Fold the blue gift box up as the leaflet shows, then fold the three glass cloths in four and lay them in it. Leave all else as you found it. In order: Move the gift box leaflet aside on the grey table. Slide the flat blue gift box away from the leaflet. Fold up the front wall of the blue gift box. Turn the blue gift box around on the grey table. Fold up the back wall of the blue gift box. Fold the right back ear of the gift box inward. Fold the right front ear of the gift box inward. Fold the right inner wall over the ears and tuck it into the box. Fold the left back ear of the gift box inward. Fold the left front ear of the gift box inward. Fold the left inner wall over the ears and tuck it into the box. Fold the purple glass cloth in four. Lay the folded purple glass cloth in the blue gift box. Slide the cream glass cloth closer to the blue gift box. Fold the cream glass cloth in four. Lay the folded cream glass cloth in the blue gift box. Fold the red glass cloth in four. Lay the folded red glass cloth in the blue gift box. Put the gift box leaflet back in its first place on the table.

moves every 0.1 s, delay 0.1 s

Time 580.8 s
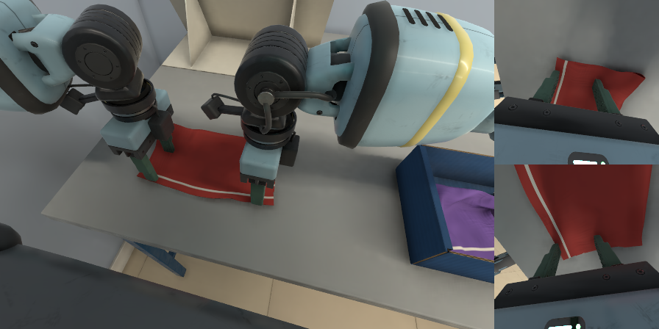C555 R503591301500600496525504597061e577533280 L455591314499600496525505597060e381536299 E514555

R499504496499500500500 L499504496499500500500
R499504497500500500506 L499504497499500500505
hold
hold
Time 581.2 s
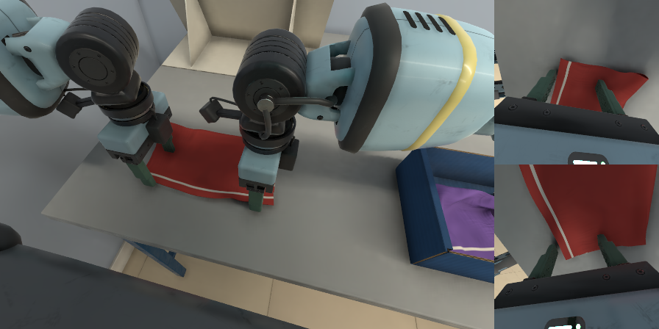C555 R503591300500600497525503597073e577532280 L455592312499600497525504597072e380536298 E514555

hold
L499504499
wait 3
R500501499 L499501499499500501500
R501498499500499500496 L499498499500500501496
R501493499501499500500 L498493500501500500500
R501490498501499500489 L497490499502500499489
